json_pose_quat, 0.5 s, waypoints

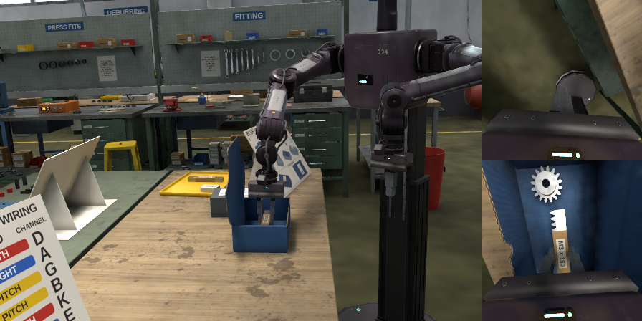R 618 -97 43, 7 1 -100, 61 -79 4, 26. L 409 216 138, 0 0 -100, 0 -100 0, 0. Base. Camera 1687 895 575, -68 -70 -23, -71 71 -5
{"right": {"position": [0.618, -0.097, 0.043], "rotation": [0.008, 0.946, 0.323, 0.035], "gripper": 0.026}, "left": {"position": [0.409, 0.216, 0.138], "rotation": [0.001, 1.000, -0.002, 0.002], "gripper": 0.000}, "base": [0.000, 0.000, 0.000]}

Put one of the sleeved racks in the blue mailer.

{"right": {"position": [0.619, -0.097, 0.024], "rotation": [-0.009, 0.946, 0.323, 0.028], "gripper": 0.041}, "left": {"position": [0.408, 0.217, 0.137], "rotation": [0.000, 1.000, -0.001, 0.007]}}
